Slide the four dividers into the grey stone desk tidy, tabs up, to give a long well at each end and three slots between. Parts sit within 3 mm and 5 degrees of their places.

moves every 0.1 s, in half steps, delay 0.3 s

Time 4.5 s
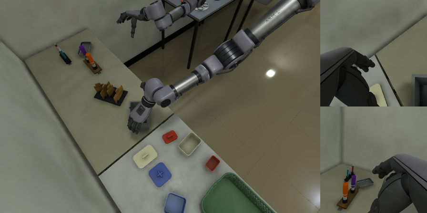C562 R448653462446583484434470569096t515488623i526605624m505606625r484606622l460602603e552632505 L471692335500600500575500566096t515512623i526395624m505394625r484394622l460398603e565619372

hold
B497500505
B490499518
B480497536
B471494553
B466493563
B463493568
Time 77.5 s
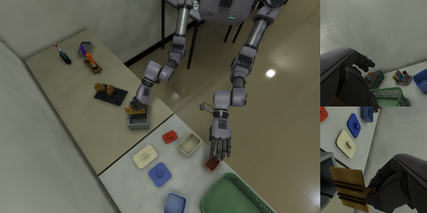C562 R464696356429569486521501402001t515538624i521555625m505553625r488543556l472540551e525690453 L556682297493583444515556581096t515512623i526395624m505394625r484394622l460398603e610673410

hold
hold
R498500501
hold
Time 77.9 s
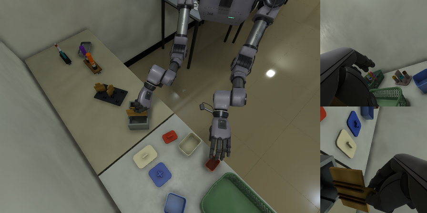C562 R465698355428569488518501402001t515538624i521555625m505553625r488543556l472540551e527689451 L555682297493583444515556582096t515512623i526395624m505394625r484394622l460398603e610673410

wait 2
R498506501502498499500
R498514501504494501500
R499520503
R501522502
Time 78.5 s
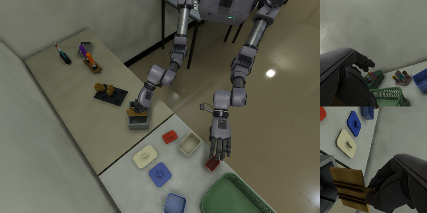C562 R465698355428569488518501402001t515538624i521555625m505553625r488543556l472540551e527689451 L556682297493583444515556582096t515512623i526395624m505394625r484394622l460398603e610673410

R500526500
R500528500
R500528500
R500530500
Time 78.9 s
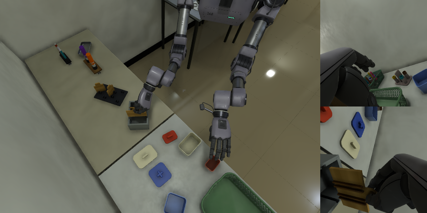C562 R464702355428569487520503402001t515538624i521555625m505553625r488543556l472540551e527689452 L555682297493583444515556582096t515512623i526395624m505394625r484394622l460398603e610673410

R500544500
R500560500
R500568500
R500564500t501510497i500495498m500495498
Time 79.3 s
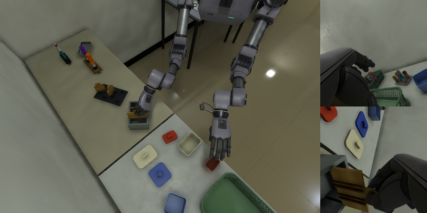C562 R464708355428569487520503402001t515538624i521555625m505553625r488543556l472540551e527691454 L556682297493583444515556582096t515512623i526395624m505394625r484394622l460398603e610673410

R500546500t500503499i500498499m500498499
R500530500t500499500i500501500m500501500
R500512500
Ri500501500m500501500
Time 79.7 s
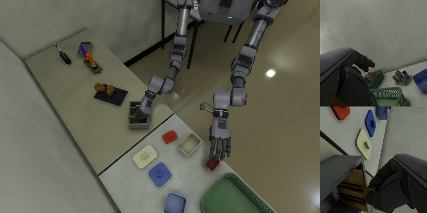C562 R464721355428569487520503402001t515538624i521555625m505553625r488543556l472540551e527692456 L556682297493583444515556582096t515512623i526395624m505394625r484394622l460398603e610673410

Rt500499500i500501500m500501500
Rt500497500i500503500m500503500
Rt500493500i501506500m500508500r500499503l500499502
Rt500495500r500499505l500499504
Rr500499505l500499504
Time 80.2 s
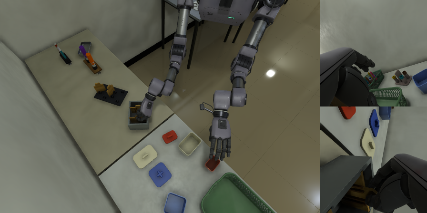C562 R464725355428569487520503402005t515536624i521557625m505555626r488543556l472540551e527693456 L555682297493583444515556582096t515512623i526395624m505394625r484394622l460398603e610673410

Rr500499505l500499505
R500498500r500499505l500499504
R500494500r500499504l500499503
R500478500
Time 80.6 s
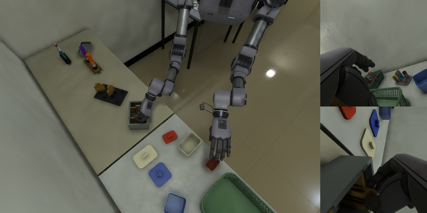C562 R464725355428569487520503402018t515530624i522563625m505563626r488542560l473539555e527693456 L555682297493583444515556582096t515512623i526395624m505394625r484394622l460398603e610673410

R498462501499502498500l500500501
R494442506501508496500r500500501
R487434512501516491500
R479450521500524485500
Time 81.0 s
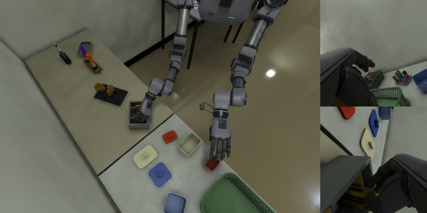C562 R464723355428569487520503402018t515530624i522563625m505563626r489540565l473537559e527693456 L556682297493583444515556582096t515512623i526395624m505394625r484394622l460398603e610673410

R475474527499530482500
R472490530500532479500
R472496530500532479500
R472498530498534480500
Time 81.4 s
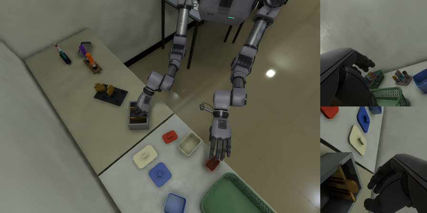C562 R462712358432573494510502401018t515530624i522563625m505563626r489540566l473538559e525691454 L556682297493583444515556581096t515512623i526395624m505394625r484394622l460398603e610673410

R472498532496534480500
R472498532494534481500
R470498532492532481500
R472498532493532483500
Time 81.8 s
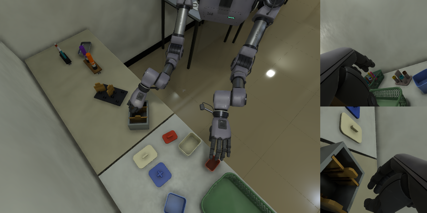C562 R456711365444582508487501401018t515530624i522563625m505563626r489540566l473538559e521689453 L555682297493583444515556581096t515512623i526395624m505394625r484394622l460398603e610673410

R470498532493532483500
R472498532490532482500
R470498532488532483500
R471500534488532483500
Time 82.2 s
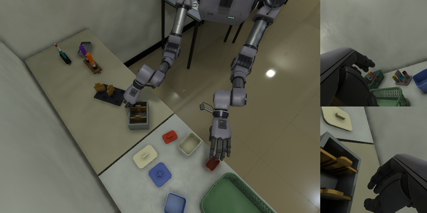C562 R451711372459590516464499407018t515530624i522563625m505563626r489540566l473538559e515689455 L555682297493583444515556582096t515512623i526395624m505394625r484394622l460398603e610673410

R471500536487532485500
R471500534487532485500
R471500534487532485500
R471498534486532488500
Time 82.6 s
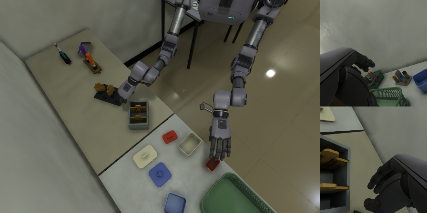C562 R446711379474595516443499418018t515530624i522563625m505563626r489540566l473538559e510689457 L556682297493583444515556582096t515512623i526395624m505394625r484394622l460398603e610673410

R471498536484532488500
R473502535482532489500
R473500535482532491500
R473500535483530493500
